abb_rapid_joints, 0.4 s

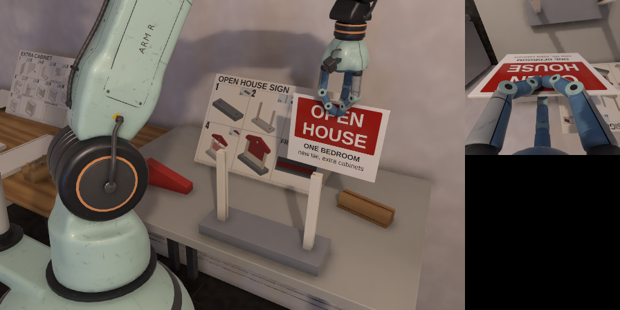R joints 29 16 90 5 67 -86, 435 -229 315, 1 1 -100, 57 82 2, 0, tips 0 -7 146, 6 2 146, -9 5 147. Torso joints 285. Base. Camera -337 -396 595, 78 43 -46, 48 -87 0
MoveAbsJ [28.8,15.7,90.4,4.8,67.1,-85.7], vmax, fine, tool0;
g_MoveTo 0.1;
Set_thumb [0.0,-7.3,145.7];
Set_index [5.8,2.4,145.7];
Set_middle [-9.2,5.3,147.1];
Set_torso [284.8];
Set_base [0.0,0.0,0.0];

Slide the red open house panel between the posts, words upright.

MoveAbsJ [27.7,5.2,99.5,4.9,68.5,-87.8], vmax, fine, tool0;
g_MoveTo 7.6;
Set_thumb [-1.0,6.7,137.7];
Set_index [-13.1,-2.7,134.6];
Set_middle [12.0,-10.5,131.1];
Set_base [0.0,0.1,0.0];
